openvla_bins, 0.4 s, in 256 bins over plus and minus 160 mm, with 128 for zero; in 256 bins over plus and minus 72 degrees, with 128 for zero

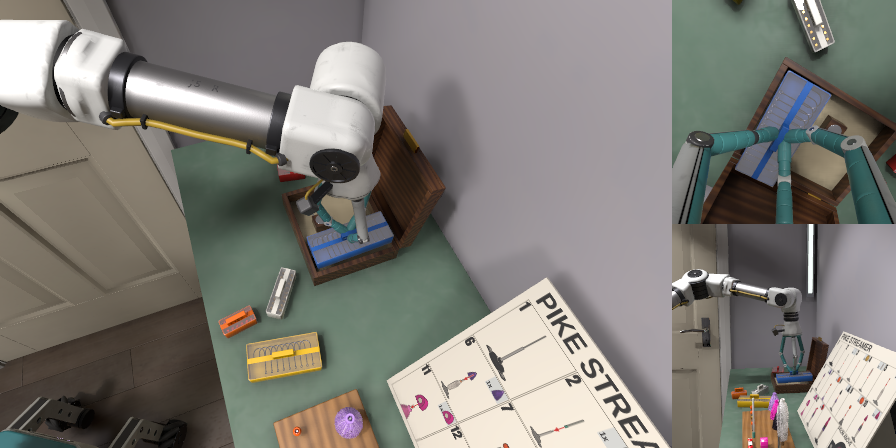R 21 11 665, 3 51 86, -35 -80 49, 3, tips 0 -13 199, 4 3 199, -4 3 198. Base. Camera 645, 1 -53 -85

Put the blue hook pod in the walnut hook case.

126 132 133 129 128 128 6 128 128 128 128 128 128 128 128 128 128 128 128
